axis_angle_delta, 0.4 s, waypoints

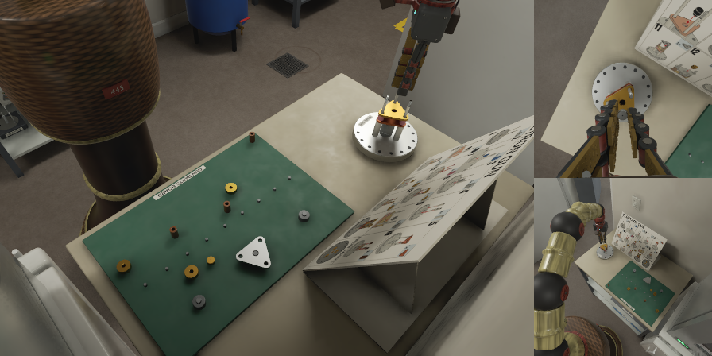R 656 429 168, 0 -1 -100, 54 -84 0, 12. Base. Camera 935 -236 666, -45 44 -78, 68 73 2

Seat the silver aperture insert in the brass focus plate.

position: 0.0 0.0 -2.5; rotation: 0.18 0.27 0.95 1.6; gripper: 0.0
base: 0.0 0.0 0.0
